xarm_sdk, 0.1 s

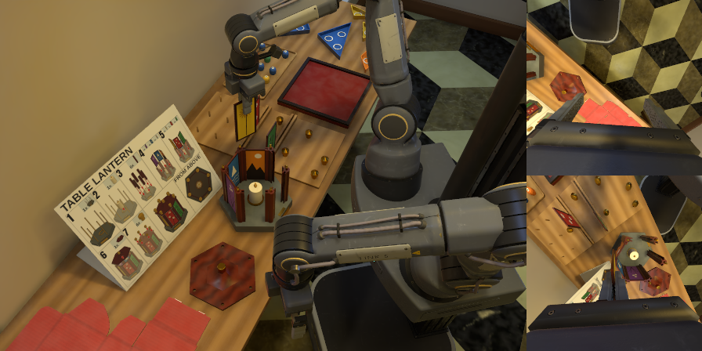R 426 -310 1123, 0 -1 -100, -40 92 -1, 3. L 435 222 1123, 0 0 -100, 0 100 0, 110. Base. Camera 556 573 1987, -12 -60 -79, -98 20 0
right.set_servo_cartesian([425.8, -310.0, 1122.7, -179.6, 0.1, -156.7])
right.set_gripper_position(24)
left.set_servo_cartesian([434.9, 222.0, 1123.5, 180.0, -0.1, -180.0])
left.set_gripper_position(850)
base.move(0.0, 0.0, 0.0)

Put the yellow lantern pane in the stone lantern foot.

right.set_servo_cartesian([429.1, -248.7, 1123.9, -180.1, 0.3, -170.7])
right.set_gripper_position(1)
left.set_servo_cartesian([434.9, 221.8, 1123.7, 180.0, -0.1, -180.0])
base.move(0.0, 0.1, 0.0)
